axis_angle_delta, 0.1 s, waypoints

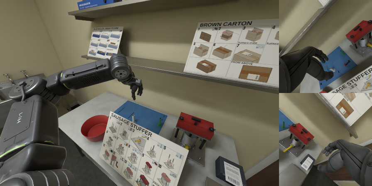R 494 -270 508, 0 0 -100, 100 0 0, 36, tips 13 15 104, 20 63 105, 5 64 106, -8 34 56, -18 33 50. L 493 268 508, -1 0 -100, -100 0 1, 36, tips 13 -15 104, 20 -64 106, 5 -64 105, -8 -34 55, -18 -33 50. Base. Head 30 31. Camera 132 45 786, 74 43 -52, 50 -87 0

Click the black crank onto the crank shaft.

right position: 0.0 0.0 0.0; rotation: 0.08 0.60 0.80 0.3; gripper: 3.7; thumb: 0.0 0.0 0.0; index: 0.0 0.1 0.0; middle: 0.0 0.0 0.0; ring: 0.0 0.0 -0.1; little: 0.0 0.0 -0.1
left position: 0.0 0.0 0.0; gripper: 3.7; thumb: 0.0 0.0 0.0; index: 0.0 0.0 0.0; middle: 0.0 0.0 0.0; ring: 0.0 0.0 -0.1; little: 0.0 0.0 0.0
base: 0.3 -1.9 8.7
head: -0.1 0.0
